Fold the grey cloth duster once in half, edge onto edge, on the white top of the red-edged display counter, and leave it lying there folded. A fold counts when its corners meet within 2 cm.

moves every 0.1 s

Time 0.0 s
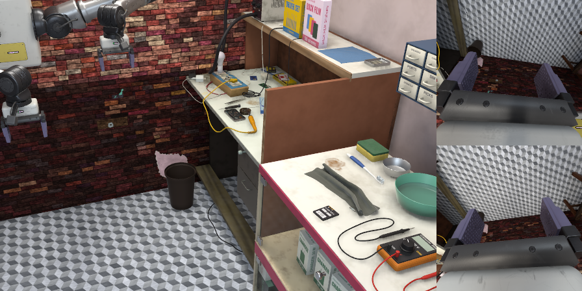C529 R355655552500600500406500465094e277609574 L410629636500600500406500465094e428576716

hold
B500501499
B500504495
B500509491
B500514486
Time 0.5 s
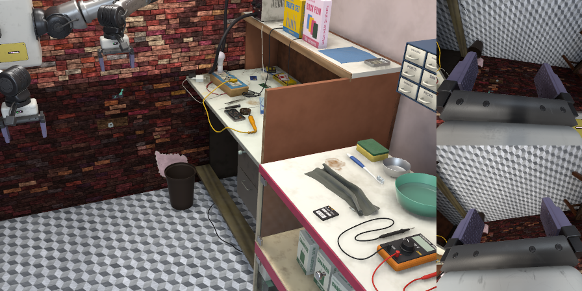C529 R355655551500600500406500467094e277609574 L410630635500600500406500466094e429576715

B500518481
B499523476
B499528471
B498532467
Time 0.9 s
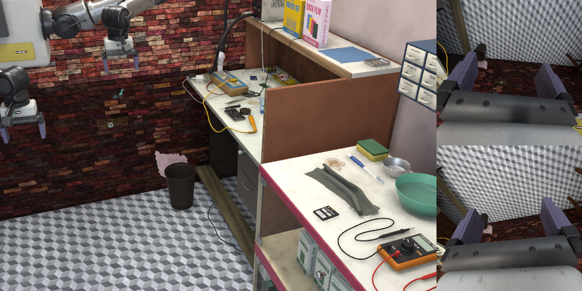C529 R354656550500600500404500473094e278609578 L415630630500600500404500473094e440576708

B497537463
B496541459
B494546455
B492550452
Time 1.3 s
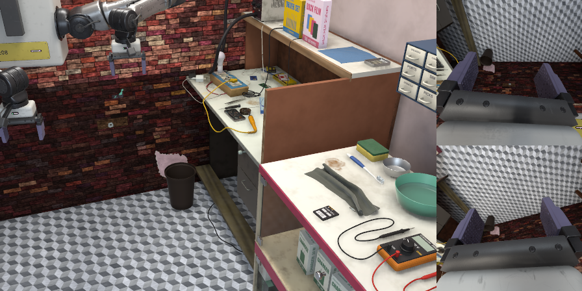C529 R354655550500600500401500484094e281609587 L424629622500600500401500484094e457576696

B489554448
B486557445
B483560443
B480563441
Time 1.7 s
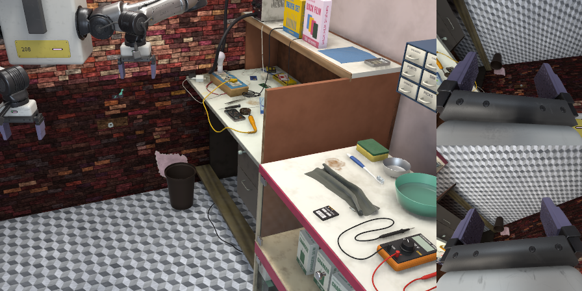C529 R353655553500600500400500500094e287609601 L434629613500600500400500500094e478576681

B476565438
B472566437
B468567436
B465566435
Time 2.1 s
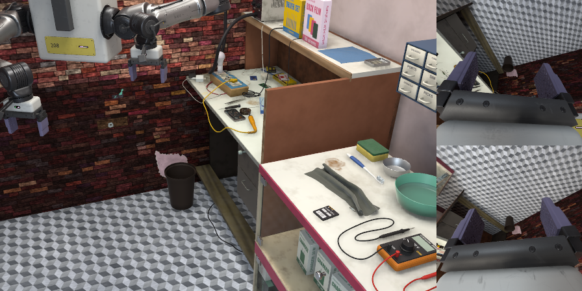C529 R353655562500600500402500519094e297609621 L444629606500600500402500518094e500576665

B461565434
B457564433
B454562433
B452559434
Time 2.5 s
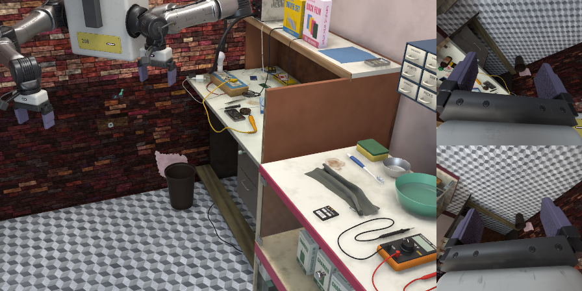C529 R354655574500600500406500535094e311609646 L451629603500600500406500535094e518576649

B450555435
B449551436
B448547438
B448543440
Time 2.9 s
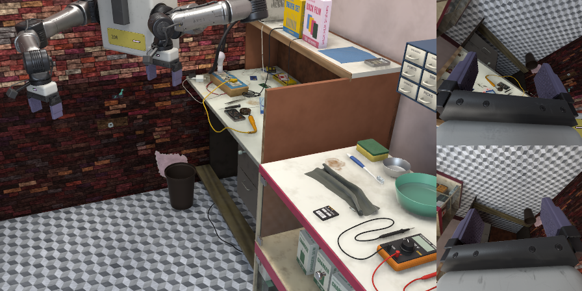C529 R356655597500600500416500554094e326609673 L456629604500600500416500554094e530576637

B449539442
B451534444
B452529447
B455525450
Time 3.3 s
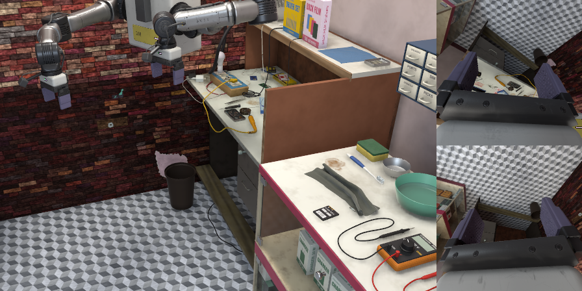C529 R358655618500600500426500567094e341609698 L458629608500600500426500567094e537576629

B458523453
B461519457
B464515461
B469512465
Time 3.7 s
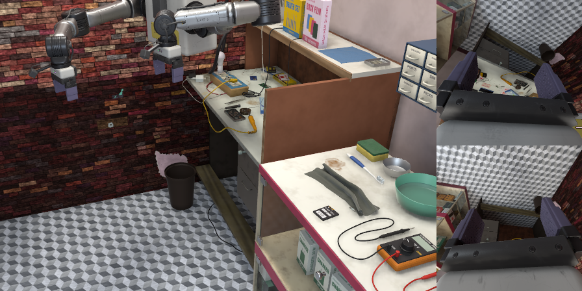C529 R360655636500600500435500576094e353609717 L458629614500600500435500576094e539576624

B473510470
B477508474
B481506479
B485504483
